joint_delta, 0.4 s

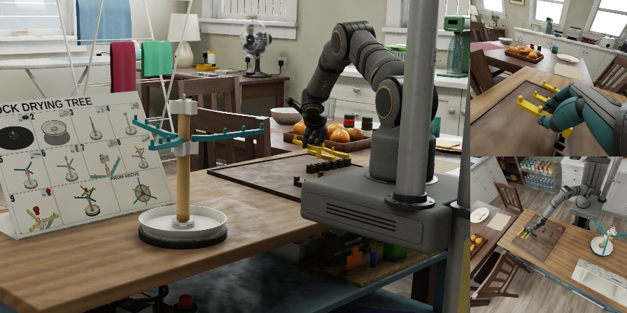R joints 25 58 -6 72 109 -20 -38, 601 -353 82, 54 -4 -84, -7 -100 0, 7, tips 12 29 104, 17 49 106, 3 50 105. Torso joints 579. Base. Camera -729 1270 495, 69 -69 -21, -70 -71 2

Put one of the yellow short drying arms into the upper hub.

R520466530511520480452493t502516495i500490496m500495498 B500500500
